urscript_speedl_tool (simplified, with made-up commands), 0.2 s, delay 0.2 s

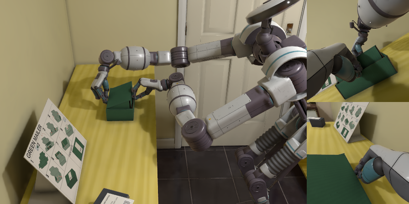R -282 1037 1700, 29 91 -29, -69 -1 -72, 0, tips 14 60 148, 29 59 153, 9 57 77. L -109 1016 1715, -63 78 0, 78 63 0, 0, tips 20 -51 152, 31 -66 155, 6 -61 153. Base. Camera 1902, -1 52 85, 100 1 0

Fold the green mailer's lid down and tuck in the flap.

right: speedl(in_tool([0.010, 0.001, -0.053, 0.00, 0.00, 0.00]), a=5)
right: rq_move(255)
right: set_thumb([-0.006, -0.001, -0.002])
right: set_index([0.000, 0.000, 0.000])
right: set_middle([0.000, 0.000, 0.006])
left: speedl(in_tool([0.000, 0.000, 0.000, 0.00, 0.00, 0.00]), a=5)
left: rq_move(255)
left: set_thumb([0.000, 0.000, 0.000])
left: set_index([0.000, 0.000, 0.000])
left: set_middle([0.000, 0.000, 0.000])
set_base([0.000, 0.000, 0.00])
